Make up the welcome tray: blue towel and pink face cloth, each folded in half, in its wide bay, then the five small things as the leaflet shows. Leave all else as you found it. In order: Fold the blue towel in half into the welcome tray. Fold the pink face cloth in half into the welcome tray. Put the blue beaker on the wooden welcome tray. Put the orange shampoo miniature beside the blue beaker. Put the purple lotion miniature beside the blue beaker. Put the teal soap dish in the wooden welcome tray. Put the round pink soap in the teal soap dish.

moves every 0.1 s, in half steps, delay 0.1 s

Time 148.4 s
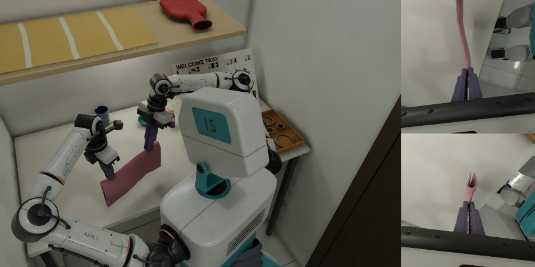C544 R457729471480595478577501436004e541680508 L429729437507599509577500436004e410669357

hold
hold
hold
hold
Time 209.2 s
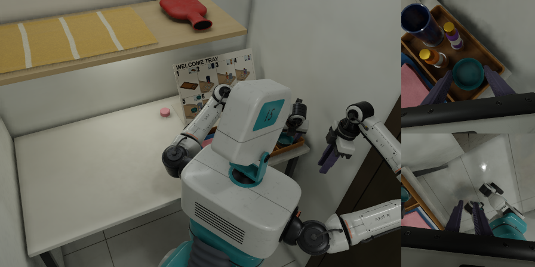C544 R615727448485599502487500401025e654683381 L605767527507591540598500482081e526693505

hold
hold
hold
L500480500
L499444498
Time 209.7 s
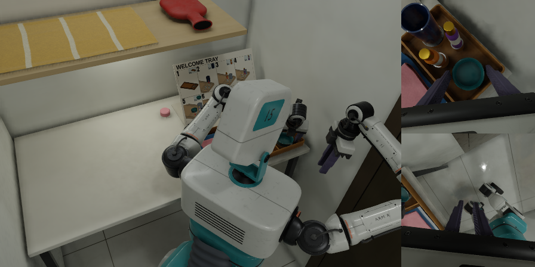C544 R615727448485599502487500401025e654683381 L605766527507591540598500482091e526692505

L484428500
L460440500500504500500
L435464498500506500497
L409482498500506500500
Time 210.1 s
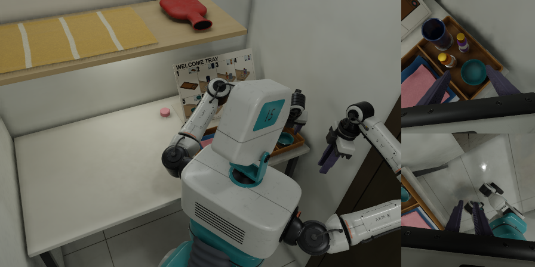C544 R615727448485599502487500401025e654683381 L595753527509591540598500479091e517685507

L397492499498508501500
L392494497498508501500
L392496497500508503495
L392496497500508503500
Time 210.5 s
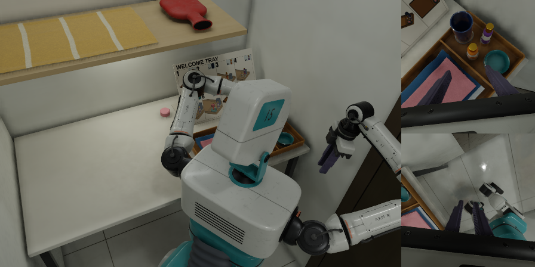C544 R615727448485599502487500401025e654683381 L572751527512591540596499472085e493683513

L391496498500508503500e388502501
L390496497498508501500e386508492
L392496497498508501496e383518487
L393498502500508503500e382528479
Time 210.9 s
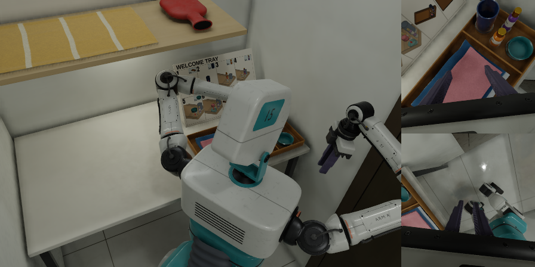C544 R615727448485599502487500401025e654683381 L551750526515591539594499467081e467685512

L395498506500508503500e386538471
L396498510500508503500e387548463
L398498519501508502497e392556453
L400500525501508502500
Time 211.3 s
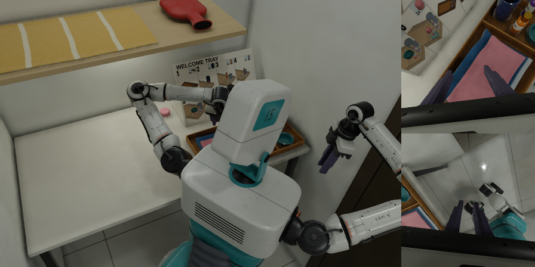C544 R615727448485599502487500401025e654683381 L526749529518590539592499460078e442696504

L403502531498508501500
L404502535498510501500
L404502542501510502500
L407504548501508502500
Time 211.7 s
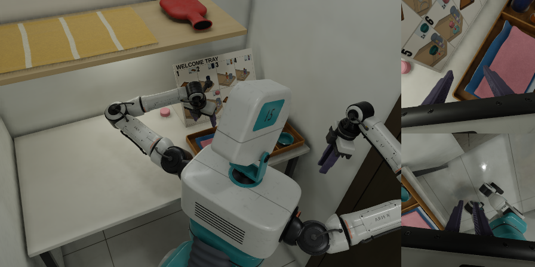C544 R615727448485599502487500401025e654683381 L508750536520590538589499454078e425711490

L412504554501508502500
L412506557501510502500
L412506560501510502500e483536467
L411504562501508502500
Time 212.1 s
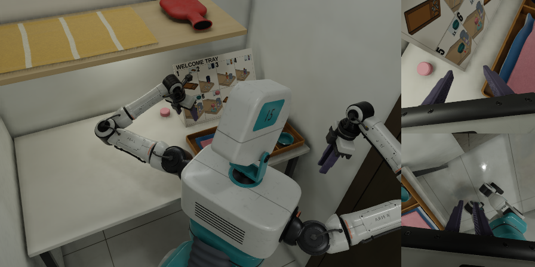C544 R615727448485599502487500401025e654683381 L486751550524590536585499447078e419720481

L413504561503508500500
L413506561503510500500
L413506561501510502500
L413504561501508502500e505498509
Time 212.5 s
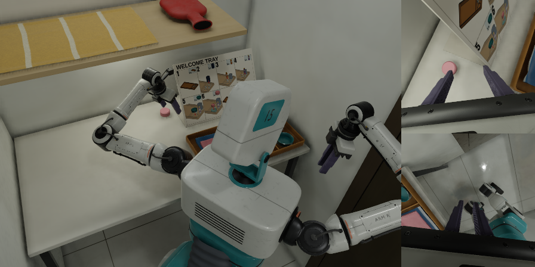C544 R615727448485599502487500401025e654683381 L467752564527590534580499440078e418722479

L434502549503506500500
L470500523
hold
hold
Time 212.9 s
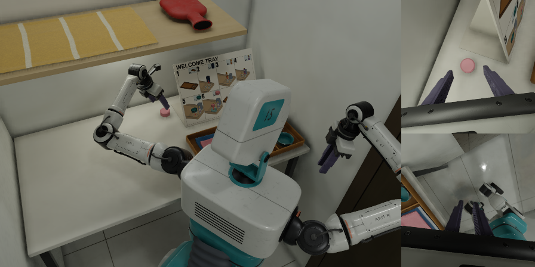C544 R615727448485599502487500401025e654682381 L460752568528590535579499439078e418722480

hold
hold
L508524512
L514548522
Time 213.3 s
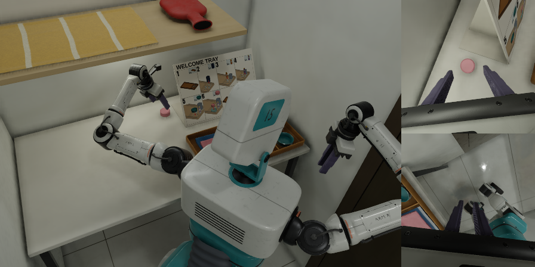C544 R615727448485599502487500401025e654682381 L461754569527590535579500439078e418722480

L515552524
L513546518
L513540515
L512534514
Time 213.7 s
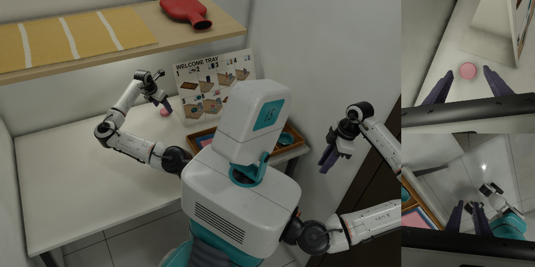C544 R615727448485599502487500401025e654682381 L464765573527590535579500439078e419720481

L505520509
hold
L500500500
L502500499500500500460
L500500500500500500460
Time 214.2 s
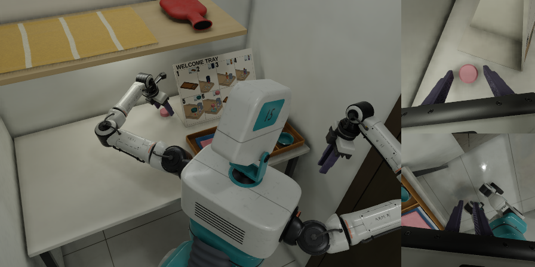C544 R615727448485599502487500401025e654682381 L465767574527590535579500439078e419719482

L500500500500500500460
hold
L500498500500500500460
L500500500500500500490
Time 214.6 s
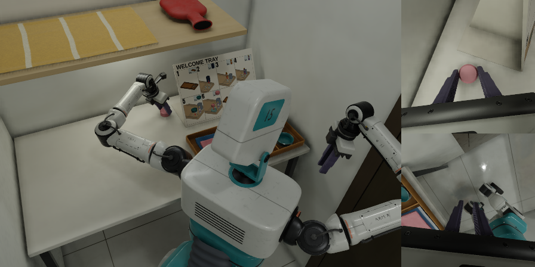C544 R615727448485599502487500401025e654682381 L465767574527590535579500439048e419719482

L500500500500500500490
L500500500500500500490
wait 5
L500458500
L500418500
L502400499
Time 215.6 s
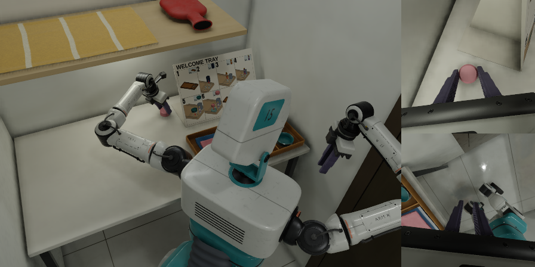C544 R615727448485599502487500401025e654682381 L465759574527590535579500439048e420718483

L502404499
L508416491498502501500
L515428477500504500500
L530452456500508500500
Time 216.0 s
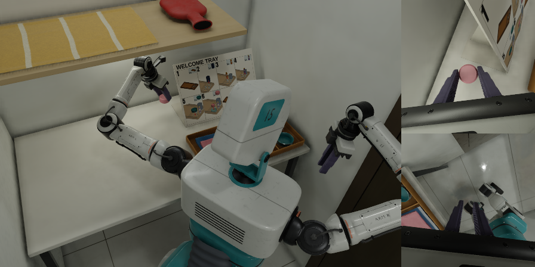C544 R615727448485599502487500401025e654682381 L466742573527590535579500438048e422714487

Re500500500 L544474434500510500500e494518490
L552490419500512500500
L558496411499514498500
L561502408497516500500
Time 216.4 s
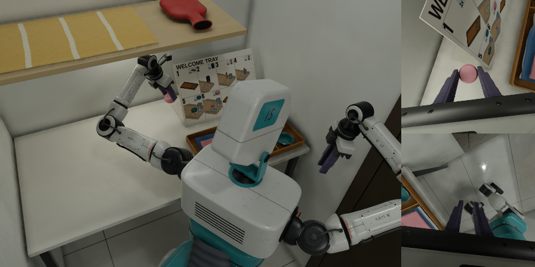C544 R615727448485599502487500401025e654682381 L475736558530589534574501432048e420719483

L563502407497516500500
L562502410497514500500
L564502414497514500500e499512498
L569502420499516498500
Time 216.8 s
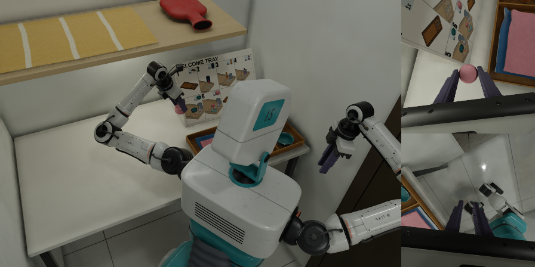C544 R615727448485599502487500401025e654683381 L489736538532590530566501425048e419721481

L572500428499516498500
L577500437497514500500
L581500447497514500500
L586500459499514498500
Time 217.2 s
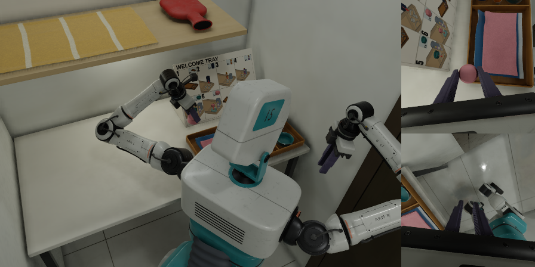C544 R615727448485599502487500401025e654683381 L504736524535590526558501419048e422715486

L591502467499514498500
L596500476499512498500
L600500485500512497500
L605500494500512497500e562432547
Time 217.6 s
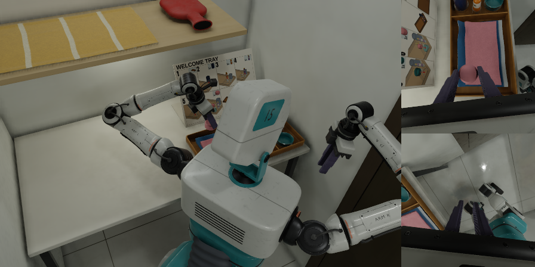C544 R615727448485599502487500401025e654682381 L524736517537590522550501414048e431702496

L608500503500512497500e572430544
L609498507500512497500
L610500509500512497500
L610500509500512497500
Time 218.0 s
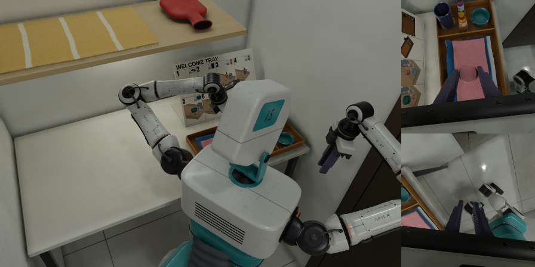C544 R615727448485599502487500401025e654683381 L550737517539590518541500409048e449688506

L611498507500512497500
L613498509500512497500e597468525
L611500510500512497500e599474518
L610500509502512499500
